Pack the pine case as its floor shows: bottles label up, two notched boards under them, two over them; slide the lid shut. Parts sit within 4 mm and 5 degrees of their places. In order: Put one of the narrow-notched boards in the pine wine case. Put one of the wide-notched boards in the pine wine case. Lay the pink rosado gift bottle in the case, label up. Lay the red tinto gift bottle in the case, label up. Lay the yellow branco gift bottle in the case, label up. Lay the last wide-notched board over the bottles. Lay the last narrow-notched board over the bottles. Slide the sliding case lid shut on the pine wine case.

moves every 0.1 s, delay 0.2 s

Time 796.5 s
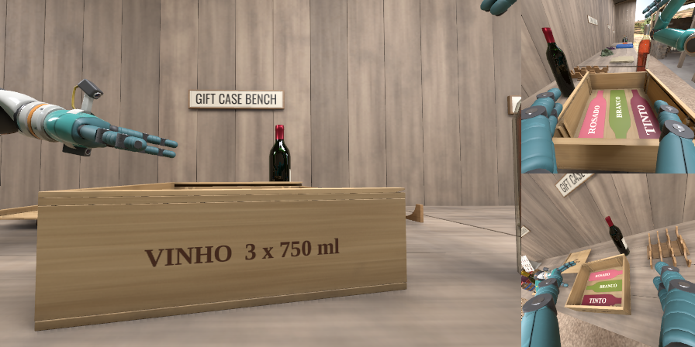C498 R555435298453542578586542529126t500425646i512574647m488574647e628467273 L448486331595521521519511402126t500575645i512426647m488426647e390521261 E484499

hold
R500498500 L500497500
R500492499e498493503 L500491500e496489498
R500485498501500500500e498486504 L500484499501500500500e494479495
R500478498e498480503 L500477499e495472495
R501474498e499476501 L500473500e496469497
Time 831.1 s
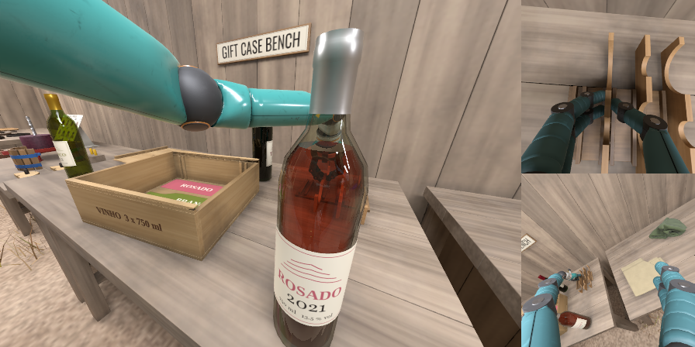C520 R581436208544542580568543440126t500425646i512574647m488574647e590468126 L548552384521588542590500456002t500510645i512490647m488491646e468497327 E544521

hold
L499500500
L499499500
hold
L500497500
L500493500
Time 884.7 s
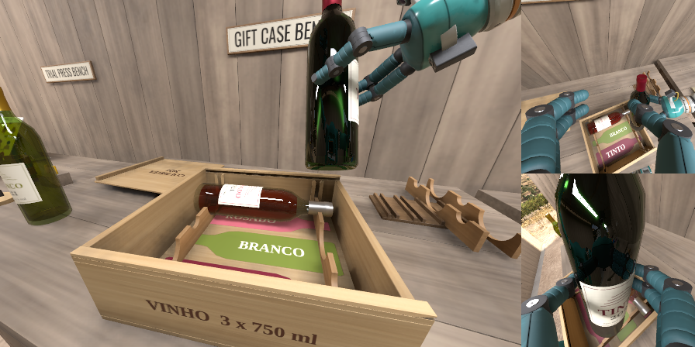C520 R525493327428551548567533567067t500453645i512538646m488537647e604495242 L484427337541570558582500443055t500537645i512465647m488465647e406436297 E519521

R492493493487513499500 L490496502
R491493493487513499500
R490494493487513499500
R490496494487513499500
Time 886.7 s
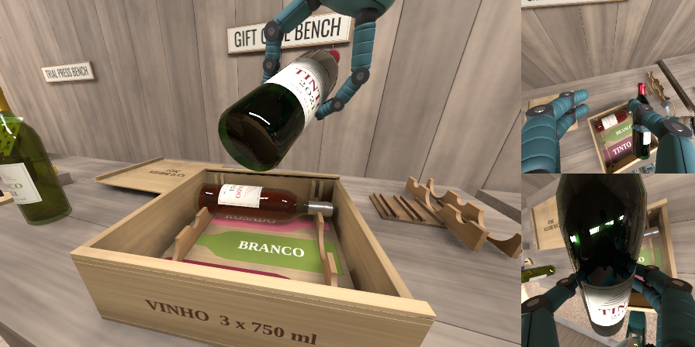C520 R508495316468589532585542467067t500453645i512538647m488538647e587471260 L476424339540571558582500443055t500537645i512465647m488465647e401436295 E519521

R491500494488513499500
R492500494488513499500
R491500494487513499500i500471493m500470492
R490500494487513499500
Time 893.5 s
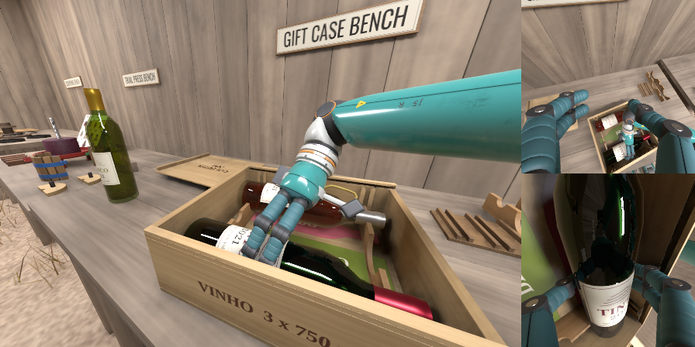C520 R501549298448574457469437429067t500452645i512537647m488537647e555497253 L506424340554571546564500424055t500537645i512465647m488465647e421436317 E534521

hold
hold
hold
hold
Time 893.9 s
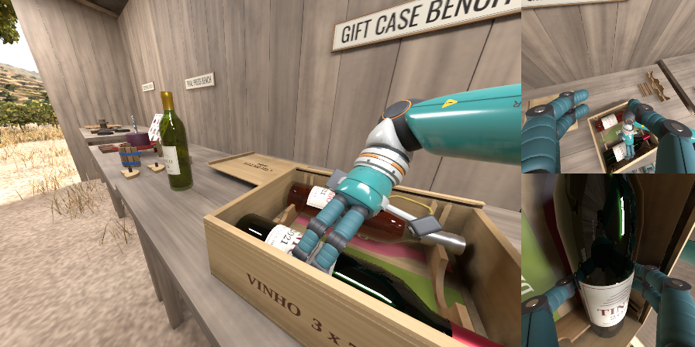C520 R514549296441574468456437436067t500452645i512537647m488537647e559497242 L526424337562571535549500413055t500537645i512465647m488465647e439436329 E544521

hold
R501497501500500500500
hold
R500498501
hold
R501497500500500500500
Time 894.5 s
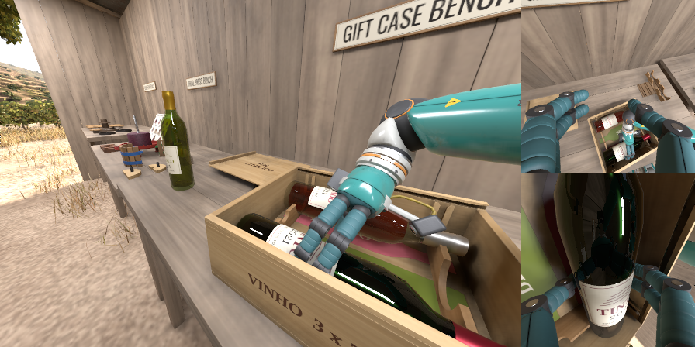C520 R514549296441574468457437436067t500452645i512537647m488536647e559496241 L526424336562571535549500413055t500537645i512465647m488465647e439436329 E544521

hold
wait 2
Rt500535493i500475495m500474493 L500501500499500500500t500501500i500499500m500499500
R500500500t500517499i500488499m500487498 L496508502496498499500t500509500i500490500m500491500
Rt500499500i500501500m500501500 L490519506492496497500t500517500i500482500m500482500
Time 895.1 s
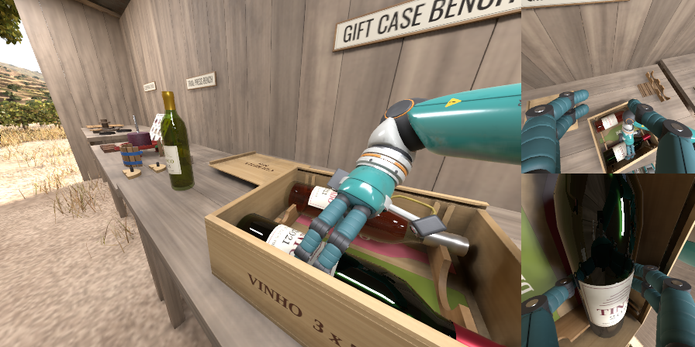C520 R514549296441574467457437436067t500452645i512537647m488536647e559496241 L526424336562571535549500413055t500537645i512465647m488465647e439436329 E544521

Rt500498500i500501500m500502500 L482534511486492496500t500524500i500476500m500476500
Rt500498500i500503500m500503500 L475546516481489494500
Rt500497500i500503500m500503500 L472553518477488493500
Rt500497500i500509500m500509500 L470556518476487493500
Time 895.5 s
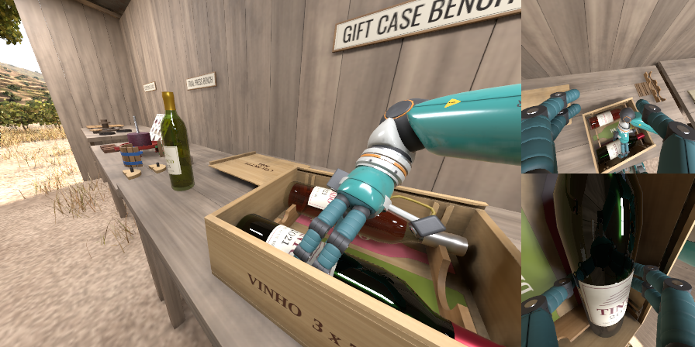C520 R514549296441574468457437436072t500449645i512538647m488538647e559497242 L522432339562572530554488417087t500553646i512448647m488448647e432442331 E544521

Rt500498500 L470557518476486493500
Rt500502501 L470557518475486493500i500499500m500499500
R500502500t500505501 L470557518475487493500
R500504500500501499500t500505500 L469558519475487493500
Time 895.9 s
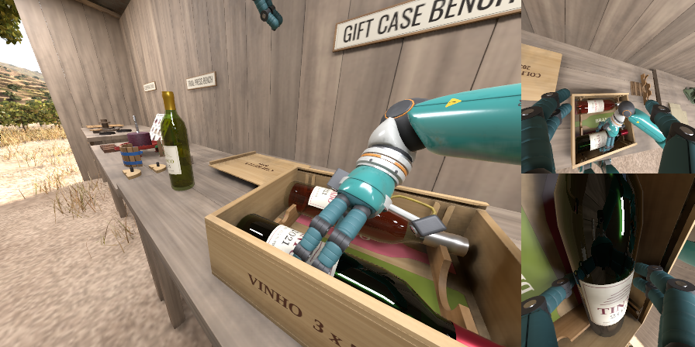C520 R514549296441574468456437436082t500446645i512545647m488545647e559496241 L510457347566573517566455439107t500563646i512439647m488439647e408452328 E544521

L469557518476487493500
R500500500 L469554517476487492500
Ri500502499 L468545514477487490500
R501499501 L465534510479486488500e489485482
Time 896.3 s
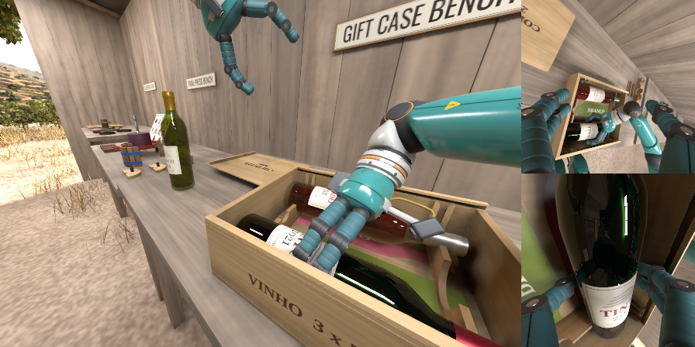C520 R514550296441574468455437436078t500451646i512546647m488547647e559497241 L497482354572570504568431474108t500563646i512438647m488438647e390448315 E544521

R502497501i500503499 L463521505481487485500
R503495502i500501500 L463511501482488483500
R507491504 L462509500483487483500
R512485507i500499500 L462507499483487482500
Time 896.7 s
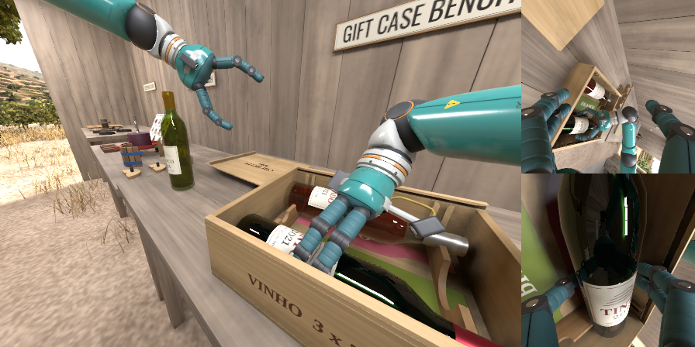C520 R514549296441574468455437436079t500452645i512548646m488547647e559496241 L482497358583556498555417510108t500563645i512438647m488438647e385441307 E544521

R515476508 L461507499482487481500
R514468508 L460507500482487481500
R515461507 L460507500482486481500
R515457504499501500500 L460508500482486482500
